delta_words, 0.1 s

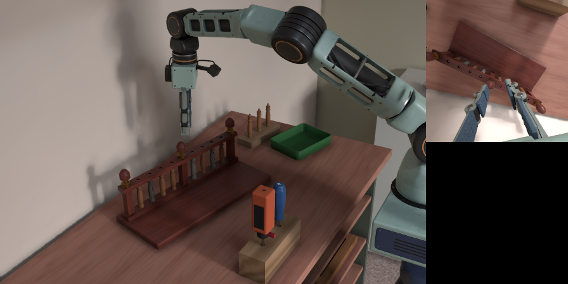R -101 694 1370, -5 100 0, -5 -1 -100, 40. Base. Camera 938, -2 48 88, 100 4 0

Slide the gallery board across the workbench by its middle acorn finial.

R left 12 down 11 away 22 tipaway 1 cw 14 tipleft 1 B500500500
